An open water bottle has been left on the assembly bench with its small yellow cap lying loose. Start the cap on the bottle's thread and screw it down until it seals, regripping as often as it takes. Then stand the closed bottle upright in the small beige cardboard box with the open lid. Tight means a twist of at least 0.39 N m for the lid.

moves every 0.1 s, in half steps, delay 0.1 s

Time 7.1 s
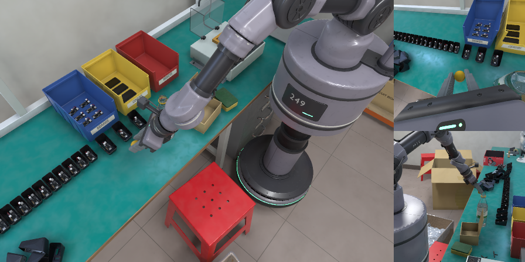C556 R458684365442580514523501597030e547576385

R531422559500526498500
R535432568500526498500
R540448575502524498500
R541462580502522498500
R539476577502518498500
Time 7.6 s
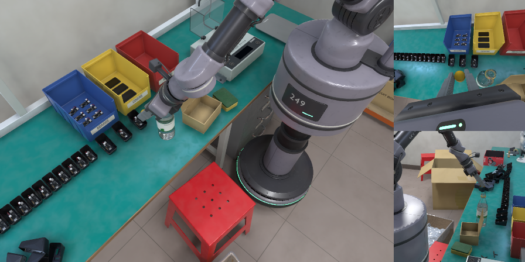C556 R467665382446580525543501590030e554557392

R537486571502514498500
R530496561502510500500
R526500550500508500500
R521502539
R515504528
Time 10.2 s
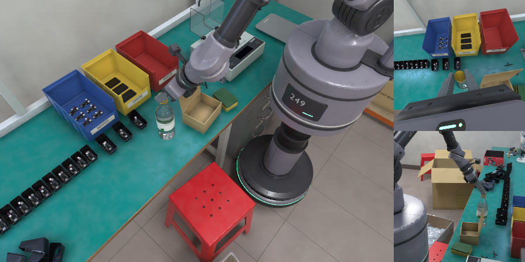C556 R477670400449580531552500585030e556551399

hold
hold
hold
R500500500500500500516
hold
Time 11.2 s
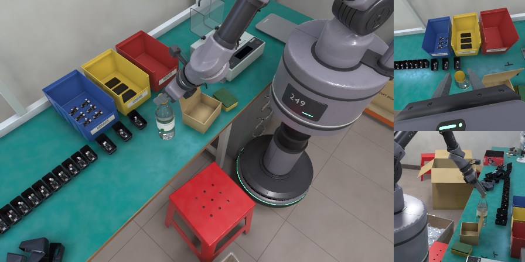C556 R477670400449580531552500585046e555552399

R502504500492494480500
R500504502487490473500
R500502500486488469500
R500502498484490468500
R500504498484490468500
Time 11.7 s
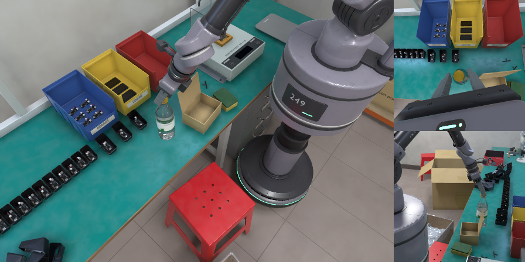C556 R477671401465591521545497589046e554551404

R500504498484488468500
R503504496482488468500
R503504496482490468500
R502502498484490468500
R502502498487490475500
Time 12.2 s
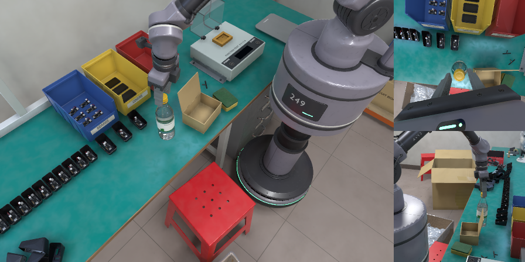C556 R477672400492600505536498593046e547557410

hold
hold
hold
R500500500498500500460
R500500500498500500460
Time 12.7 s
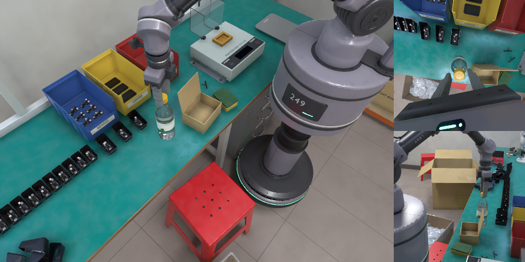C556 R478672400500600500533500595046e544561412

R500500500500502500460
hold
hold
R500500500500498500469
hold
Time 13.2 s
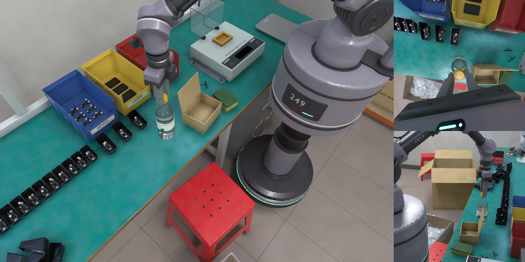C556 R478672400500600500533500594031e544561413

R500500500500500500500
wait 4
R500502500500516500500
R500502500500538500500
R500504500500568500500
R500504500500594500500
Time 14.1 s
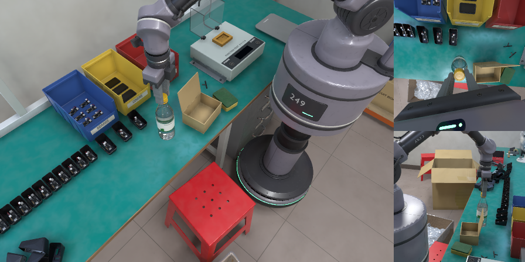C556 R478672400500600500545500589031e544561413

R502506500500606500500
R502508500500608500500
R502508500500608498500
R500510500500608498500
R500510500500608498500
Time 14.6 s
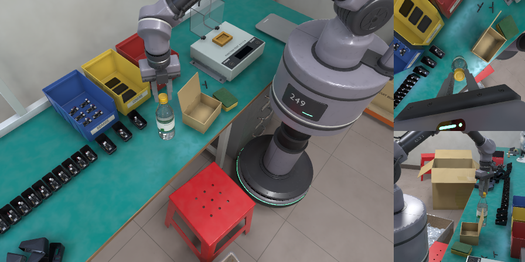C556 R478672400499600500599501514031e544561413

R502512500500610498500
R502512500500610500500
R502514500500608500500
R502516500500608498500
R502516500500608498500
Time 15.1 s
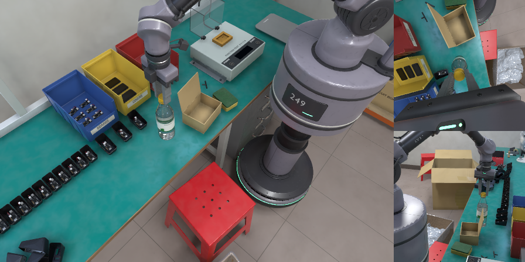C556 R478673400499600500563500422031e544561412

R502518498500608500500
R502518498500610500500
R502520498500610498500
R502520498498608498500
R502522498498608500500
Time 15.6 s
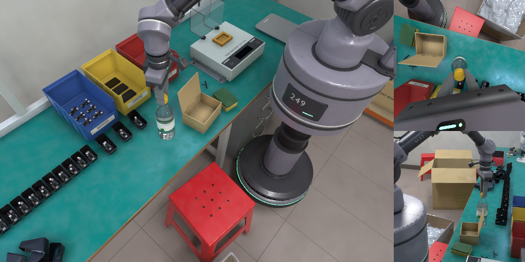C556 R478673400500600500466500406031e544562412

R502524498500608500500
R502524498500608500500
R502526498498610500500
R500526498498610500500
R500526498500608498500
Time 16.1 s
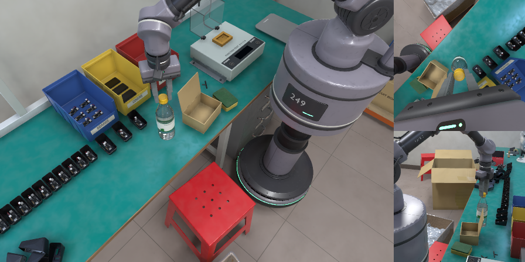C556 R478673400499600500402499481031e544562412

R500526498500608498500
R500524498500610500500
R500522500500604500500
R500520502500592500500
R500520500500580500500
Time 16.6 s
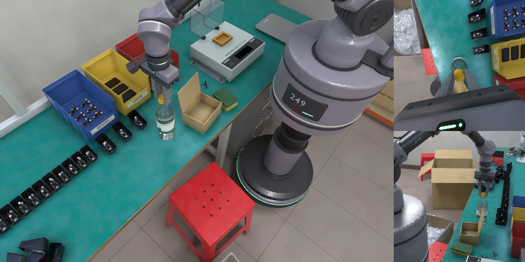C556 R478674399500600500430500572031e543562412

R500520500500570498500
R502518500500556498500
R500518502500544498500
R502518500500526498500
hold
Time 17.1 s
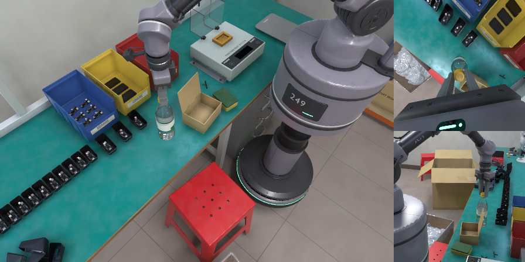C556 R478674400499600500481500598030e543562412

hold
R502510500
R502502500500502498518
R502500500
hold
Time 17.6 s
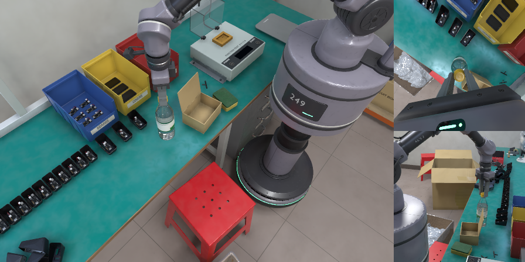C556 R478674400500600500485500599030e544562412

hold
hold
hold
R500500500500498502500
R500500500494488509500
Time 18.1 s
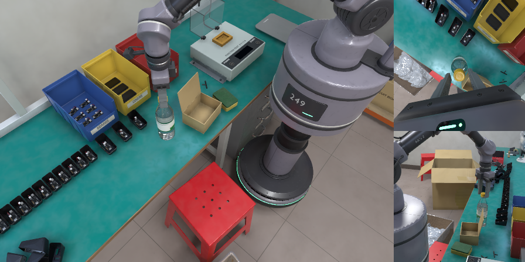C556 R478674400500600500485500599048e544562412

R498498500491478516500
R498498500490476520500
R500500498488474520500
R498498498488474520500
R498498500487474522500
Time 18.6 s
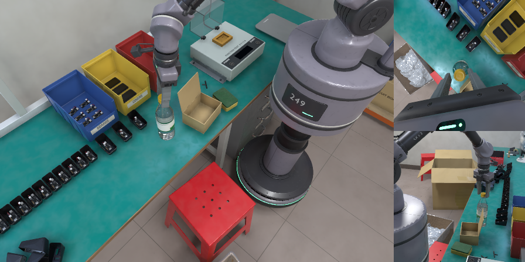C556 R478674399487599491467504594048e547556415

R500498498487474522500
R500498498488476520500
R500500500488476520500
R500498500488474520500
R500498500488474520500
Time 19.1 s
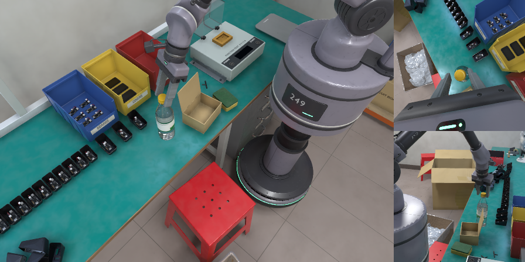C556 R477673399472593476445505583048e550551421

R498500500487474522500
R498500498487474522500
R498498498488476520500
R498498500491486513500
R498498500
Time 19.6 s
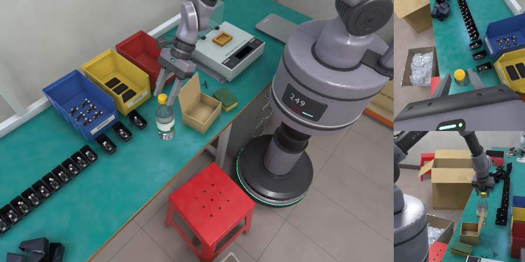C556 R478673399463583459426501568048e550551427

hold
R500500498500498500460
R500500500500498500460
R500500500500500500460
hold
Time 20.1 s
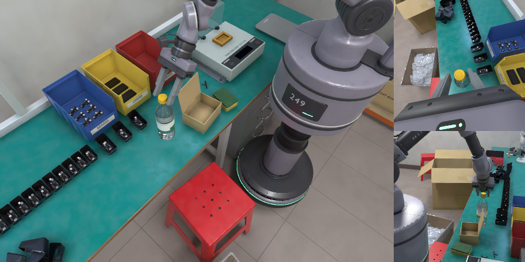C556 R477673399462582457424500565048e549552428

R500500500500500500469
hold
hold
hold
hold
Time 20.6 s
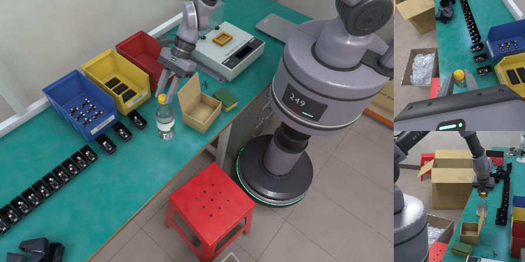C556 R477673399462582457425500566031e549552428

hold
R500478500
R500454500
R502428500
R504410501
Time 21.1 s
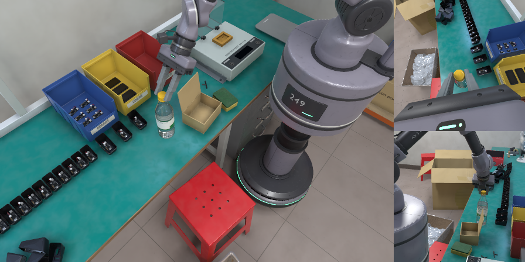C556 R477668399462582457425500566031e552549428

R504400503500502500500
R507396506500504500500
R514394509498504500500
R523398515498504500500
R538408524500504500500
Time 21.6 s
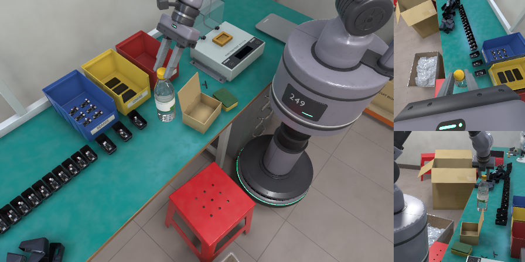C556 R479642400461582458426500568031e567535428

R553420531500504500500
R567442540500506500500
R580470549500506498500
R585498552500504498500
R582522549500504498500
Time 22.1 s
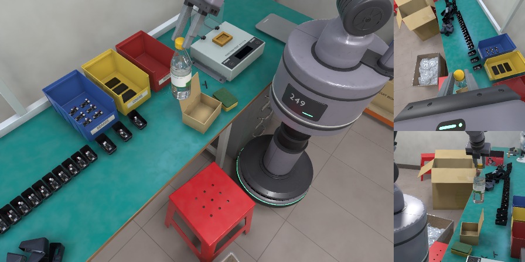C556 R495625410458581460430499572031e589524430

R567548540500504498500
R549568530500504498500
R529576518500504498500
R514570509
R505558503500502500500
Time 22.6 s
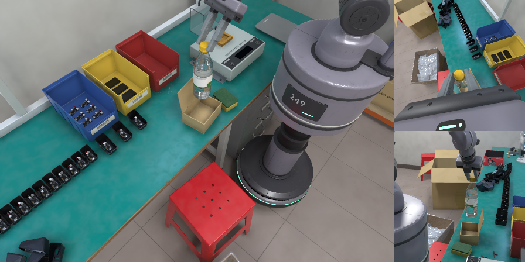C556 R510638419457582461433500574031e591524433

R502546500500502500500
R502534500
R502522500500502500500
R502510500
hold
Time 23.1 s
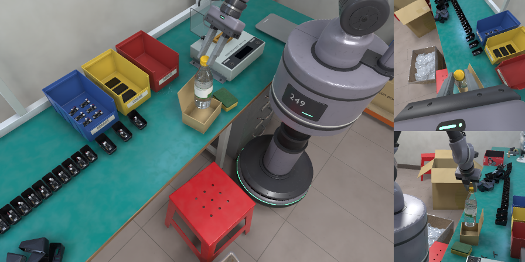C556 R511651420457582462434500575031e582527435

hold
hold
R500520502
R500542502
R500552500
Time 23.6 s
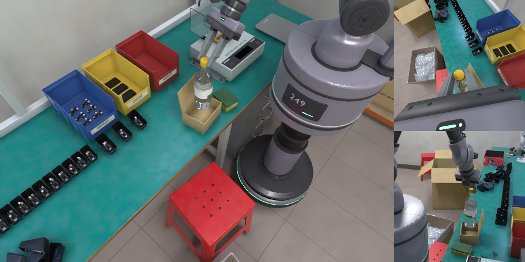C556 R511653420457582462434500575031e580528436

R502554500
R502548500
R502542500
R502534500
R502526500
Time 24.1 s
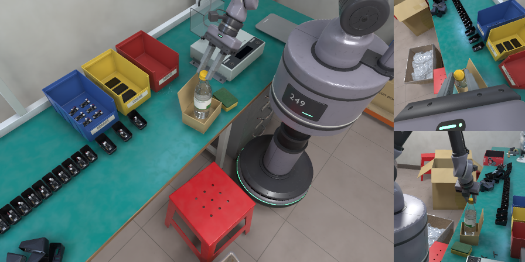C556 R511667420457582462434500575031e567536439

R502518500
R500510500
R500504500
hold
hold
